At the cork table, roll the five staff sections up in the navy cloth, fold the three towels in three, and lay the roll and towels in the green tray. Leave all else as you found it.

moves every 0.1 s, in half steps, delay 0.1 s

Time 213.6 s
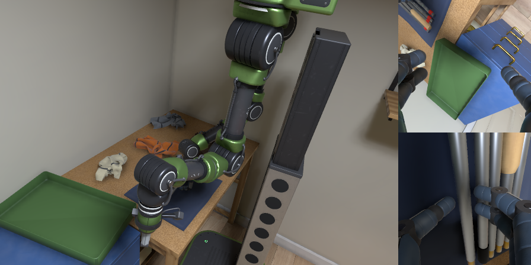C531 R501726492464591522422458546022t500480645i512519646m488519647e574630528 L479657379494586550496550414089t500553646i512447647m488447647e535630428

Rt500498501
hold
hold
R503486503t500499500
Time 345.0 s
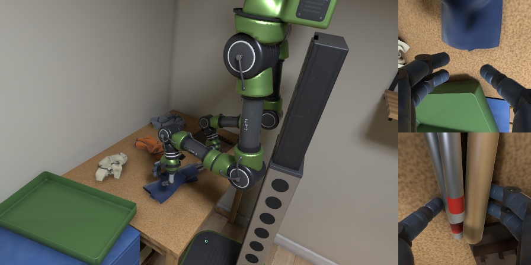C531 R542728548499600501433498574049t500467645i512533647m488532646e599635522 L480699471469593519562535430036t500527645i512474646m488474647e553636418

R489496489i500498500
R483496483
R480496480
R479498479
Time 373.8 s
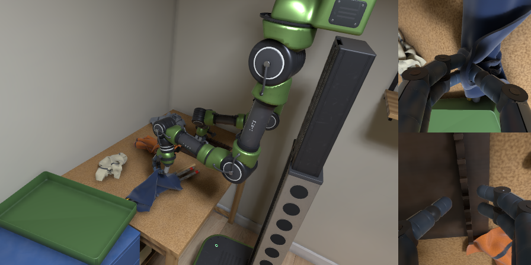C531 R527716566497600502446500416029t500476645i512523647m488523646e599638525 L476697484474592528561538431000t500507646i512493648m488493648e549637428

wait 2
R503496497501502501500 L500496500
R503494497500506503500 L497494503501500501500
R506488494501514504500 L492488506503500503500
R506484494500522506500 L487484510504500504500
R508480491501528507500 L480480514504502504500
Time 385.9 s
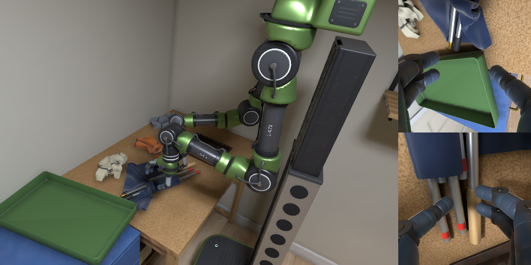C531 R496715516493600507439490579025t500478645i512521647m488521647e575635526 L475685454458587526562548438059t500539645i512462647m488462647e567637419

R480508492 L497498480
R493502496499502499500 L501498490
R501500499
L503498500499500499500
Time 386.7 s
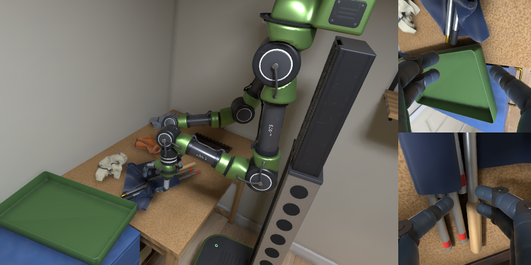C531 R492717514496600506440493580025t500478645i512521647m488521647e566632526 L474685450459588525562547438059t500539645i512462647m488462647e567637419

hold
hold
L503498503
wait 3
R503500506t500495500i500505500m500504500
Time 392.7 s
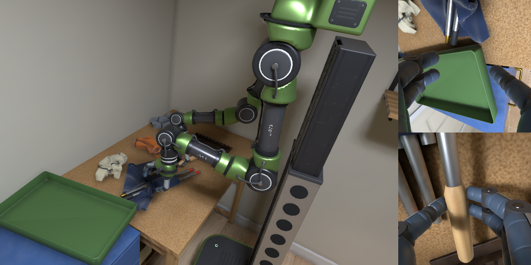C531 R502719533497600504438495578019t500473644i512509646m488509647e572634530 L474685450459588525562547438059t500539645i512462647m488462647e567637419

R530472521507496504500
R524478515504496504500
R517486511
R511492506
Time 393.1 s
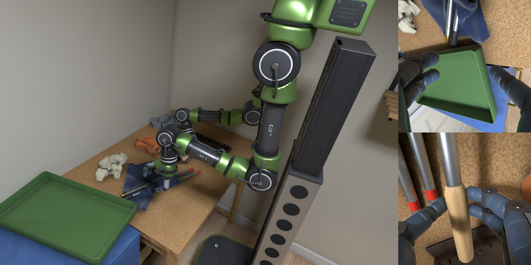C531 R507715536494600507436490576019t500473644i512509646m488509647e580636529 L474685451459588525562547438059t500539645i512462647m488462647e567637419

hold
hold
Ri500485493m500482492
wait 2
R504498507501498501500
R506496517501496501500
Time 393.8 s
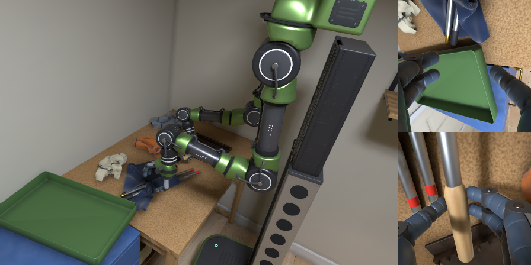C531 R507714536493600507436490576019t500473644i512509646m488509647e582636529 L474685451459588525562547438059t500539645i512462647m488462647e567637419

R510494535503494503500
R513490549503490503500
R519490566504488504500
R522488575506484506500
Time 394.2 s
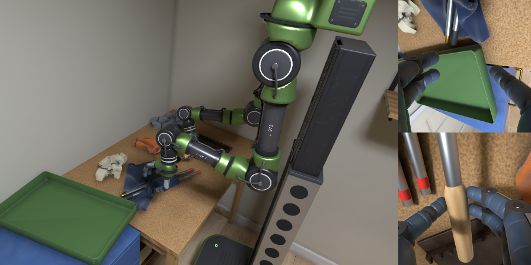C531 R508713541492599508434488574019t500473644i512509646m488509647e583636529 L474685451459588525562547438059t500539645i512462647m488462647e567637419

R523490582507484510500
R522490583509484511500
R523492585509484508500
R523492585509482506500
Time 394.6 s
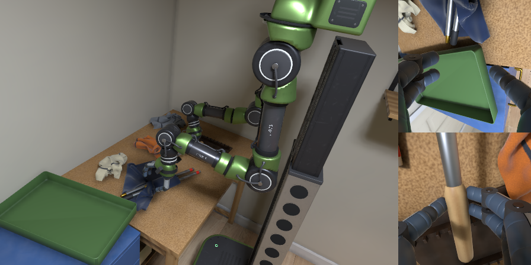C531 R512712555486598510428483567019t500473644i512509646m488509647e586637530 L474685451459588525562547438059t500539645i512462647m488462647e567637419

R523494585507484504500t500519494m500481491
R523496585506486503500 L501500499
R522498589503488500500
R522500595501490499500
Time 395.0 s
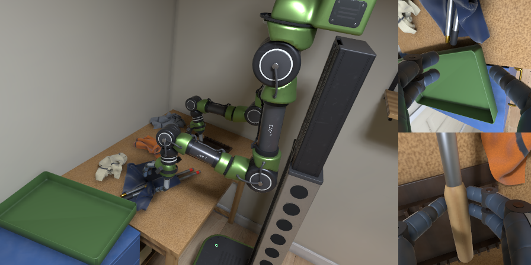C531 R515711570482597512423478559019t500473644i512509646m488509647e586637532 L474685451459588525562547438059t500539645i512462647m488462647e567637419

R520500599500492494500
R523502599499494493500
R522502597497496492500
R522502589496496493500
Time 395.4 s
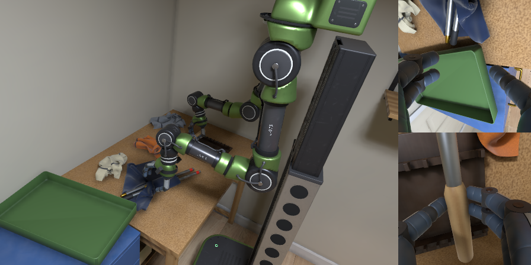C531 R519711587483598511419480555019t500473644i512509646m488509647e581635538 L474685450459588525562547438059t500539645i512462647m488462647e567637419

R519504578497496494500
R517508562499494496500
R514522545499496496500
R513534530
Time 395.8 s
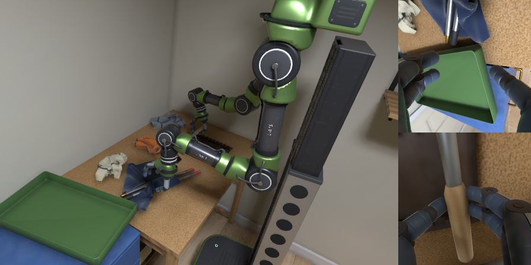C531 R522713602486599508416484553019t500473644i512509646m488509647e574632549 L474685451459588525562547438059t500539645i512462647m488462647e567637419

R509536514500500497500
R504530507
R503518503
R503508500500500500500
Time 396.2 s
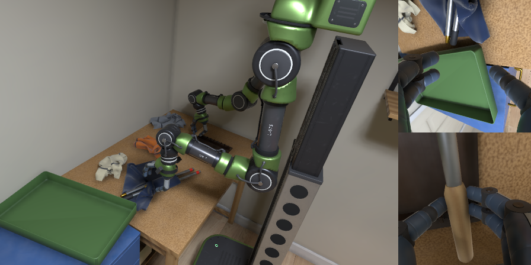C531 R524719605488599507416486552019t500473644i512509646m488509647e572630552 L474685451459588525562547438059t500539645i512462647m488462647e567637419

hold
R501500499
hold
hold
Rt500510498i500492497m500490496
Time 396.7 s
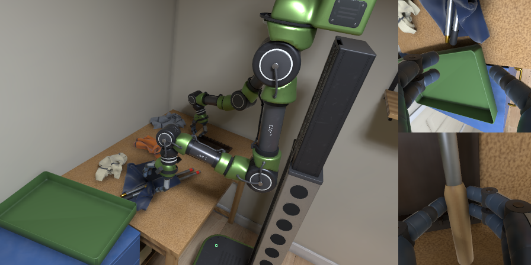C531 R524719605488599507416486552019t500473644i512509646m488509646e571630552 L474685450459588525562547438059t500539645i512462647m488462647e567637419

Rt500501500i500499500m500499500
Rt500499500i500501500m500501500
Rt500498500i500503500m500503500
Rt500497500i500503500m500503500
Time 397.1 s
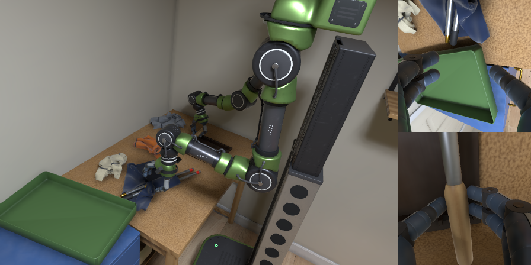C531 R523719605488599507416486552022t500471645i512511647m488510647e571630552 L474685451459588525562547438059t500539645i512462647m488462647e567637419

Rt500494500i500509500m500510500
Ri500513500m500514500
Rt500499501
Rt500503501
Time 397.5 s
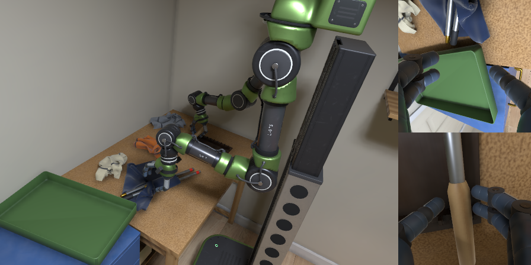C531 R524720605488599507416486552038t500466645i512521647m488521647e571630552 L474685451459588525562547438059t500539645i512462647m488462647e567637419

Rt500505501
Rt500506500
hold
hold
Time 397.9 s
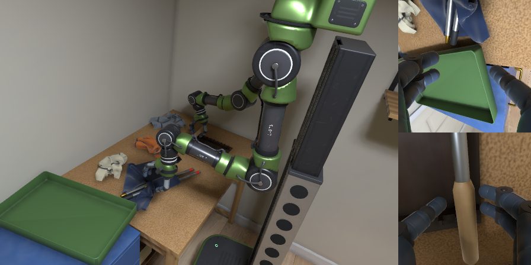C531 R524720605488599507416486552037t500471646i512525647m488526647e571630552 L474685451459588525562547438059t500539645i512462647m488462647e567637419

hold
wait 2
R501488499
R501476499
R500458494
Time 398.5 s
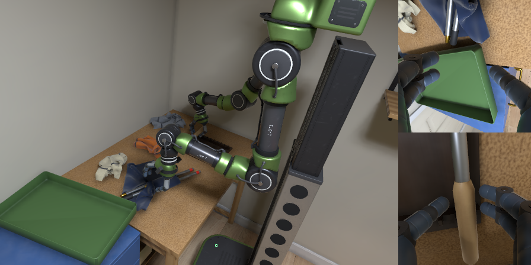C531 R524719605488599507416486552036t500473646i512525647m488526647e572630552 L474685451459588525562547438059t500539645i512462647m488462647e567637419

R499450490
R496458476503504503500
R493474459504508504500
R487488434506510508500
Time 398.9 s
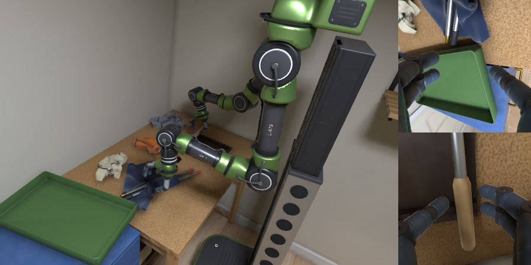C531 R523712603487599508417485553036t500473646i512525647m488526647e575632547 L474685451459588525562547438059t500539645i512462647m488462647e567637419

R483494412506510508500
R478496394506510508500
R475496383503512508500
R474496376501512507500
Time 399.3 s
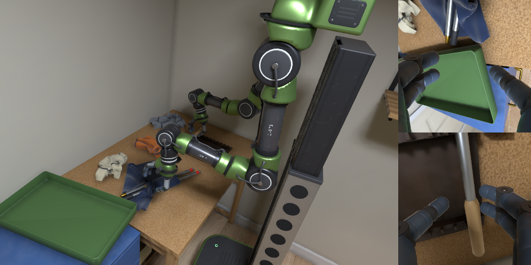C531 R520711591484598512420480557036t500473646i512525647m488526647e580635540 L474685451459588525562547438059t500539645i512462647m488462647e567637419

R474496373499512504500
R474498376499510501500
R474500381496510499500
R475502388494510497500
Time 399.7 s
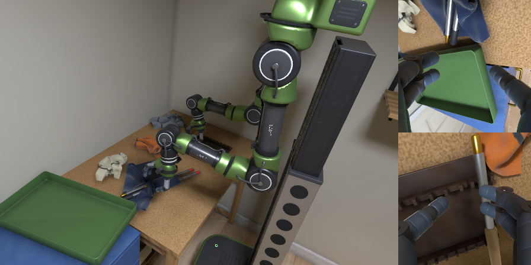C531 R515710569482597515425477562036t500473646i512525647m488526647e586637531 L474685450459588525562547438059t500539645i512462647m488462647e567637419

R475502394491510494500
R477506398489510492500
R477508398489510489500
R475512400490510490500
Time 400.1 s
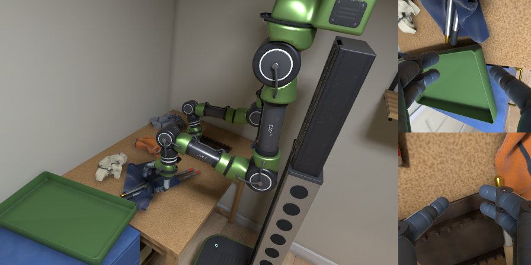C531 R511711551487598512428482567036t500473646i512525647m488526647e586637529 L474685450459588525562547438059t500539645i512462647m488462647e567637419

R478514400491510492500
R477516401491510494500
R477518401491510494500
R478520408493508496500
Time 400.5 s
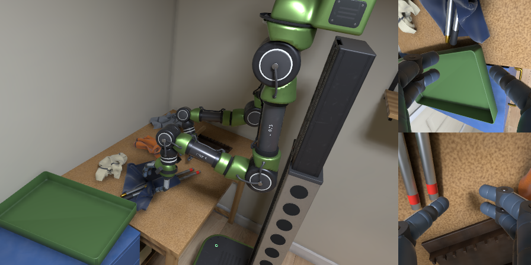C531 R506714531493599508432490573036t500473646i512525647m488526647e581636528 L474685450459588525563547438059t500539645i512462647m488462647e567637419

R481518419493508496500
R487514439494506497500
R493508459
R496504479497502500500
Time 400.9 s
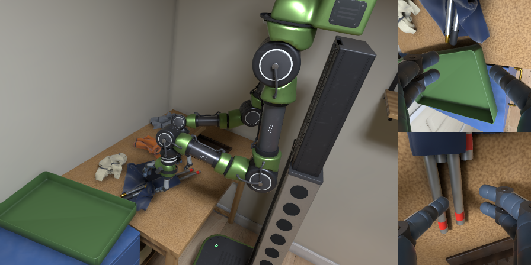C531 R503716519496600505435494576036t500473646i512525647m488526647e577635526 L474685450459588525563547438059t500539645i512462647m488462647e567637419

hold
R501500499
hold
hold
R503498500
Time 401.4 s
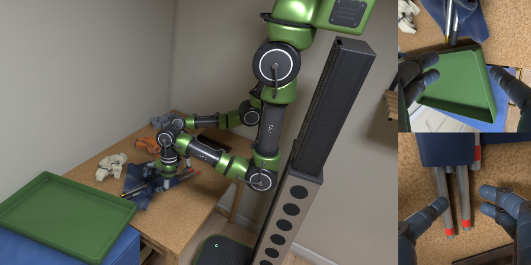C531 R502717516496600504436495577036t500473646i512525647m488526647e576635526 L474685450459588525562547438059t500539645i512462647m488462647e567637419

Rt500505500i500495500m500495500
R503502500
R501508501t500505500m500495500
R503516503499502499500t500506499i500495499m500495499
R501524504t500501500i500499500m500499500
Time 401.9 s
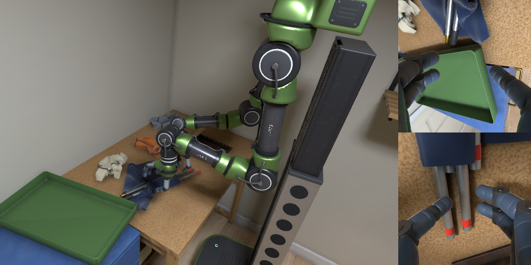C531 R503718516496600504436495577026t500478646i512521647m488521647e575635526 L474685450459588525562547438059t500539645i512462647m488462647e567637419

R503534503499502499500
R501538501499502499500t500499500i500501500
R501538501
R501534501
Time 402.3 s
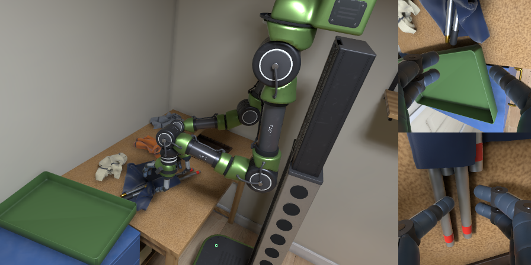C531 R503723517498600503437496577024t500479645i512520647m488520647e573635526 L474685450459588525563547438059t500539645i512462647m488462647e567637419

R501524501
R503516500
R503508500
hold
